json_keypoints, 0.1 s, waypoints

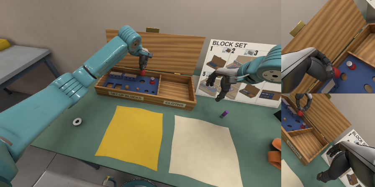R 521 -214 163, 0 0 -100, 99 17 0, 70, tips 15 4 124, 21 89 126, 4 89 125. L 665 113 138, 4 -1 -100, -99 15 -5, 15, tips 15 -31 124, 22 -60 125, 4 -62 125. Base. Head 12 48. Camera 148 16 495, 66 14 -74, 21 -98 0
{"right": {"points": [521.0, -214.4, 283.3, 476.0, -222.1, 163.4, 565.1, -206.8, 163.1], "thumb": [14.8, 3.8, 124.4], "index": [21.3, 89.1, 125.7], "middle": [3.6, 89.5, 125.2]}, "left": {"points": [659.4, 114.1, 257.6, 647.3, 115.8, 136.9, 682.1, 110.4, 138.5], "thumb": [15.0, -30.9, 124.1], "index": [21.8, -60.0, 125.2], "middle": [3.6, -62.3, 124.8]}, "base": [0.0, 0.0, 0.000], "head": [0.211, 0.836]}

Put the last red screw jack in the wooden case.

{"right": {"points": [520.6, -213.8, 283.8, 475.9, -220.7, 163.8, 565.0, -206.3, 163.8], "index": [21.3, 88.5, 125.7], "middle": [3.7, 88.9, 125.2]}, "left": {"points": [660.9, 114.2, 221.6, 656.5, 115.5, 101.2, 676.7, 111.5, 102.2], "thumb": [17.0, -46.9, 119.0], "index": [20.7, -49.3, 121.5], "middle": [4.0, -56.4, 123.1]}, "base": [0.0, 0.8, 0.000]}
